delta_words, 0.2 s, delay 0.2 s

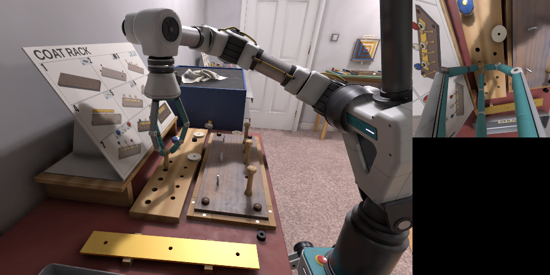R -101 280 515, 0 100 0, 67 0 -75, 16, tips 0 -14 199, 13 8 199, -12 7 199. Base. Camera 362, 1 42 91, 100 -3 0

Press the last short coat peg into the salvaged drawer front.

R right 106 up 15 near 14 ccw 7 close 15t500515495i480489491m520488491 B500500500
